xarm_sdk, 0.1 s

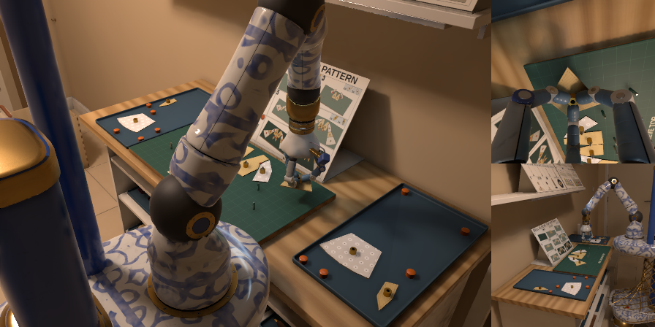R 456 113 68, 1 -2 -100, -74 67 -2, 10, tips 0 -13 131, 11 6 132, -11 6 131. Base. Camera -213 -454 693, 55 63 -55, 75 -66 0
arm.set_servo_cartesian([456.2, 112.8, 68.1, -178.8, -0.3, -132.1])
arm.set_gripper_position(57)
arm.move_thumb(0.0, -13.2, 131.5)
arm.move_index(10.9, 6.5, 131.7)
arm.move_middle(-10.7, 6.4, 131.3)
base.move(0.0, 0.0, 0.0)

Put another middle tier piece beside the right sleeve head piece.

arm.set_servo_cartesian([422.8, 167.3, 66.4, -179.6, -0.3, -126.3])
arm.set_gripper_position(0)
arm.move_thumb(0.0, -8.3, 128.6)
arm.move_index(3.7, 2.0, 126.4)
arm.move_middle(-3.5, 2.7, 126.3)
